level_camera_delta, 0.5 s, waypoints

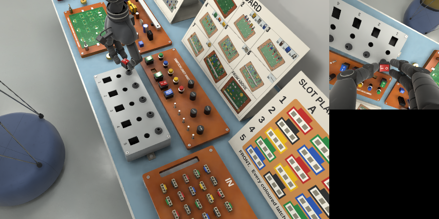R -124 672 648, 0 100 1, -72 0 69, 27, tips 0 -25 176, 15 25 178, -15 25 178. Base. Camera 779, 1 83 56, 100 -1 0

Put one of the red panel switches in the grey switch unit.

R454502479499395500485t500503499i500496499m500497499 B500500500
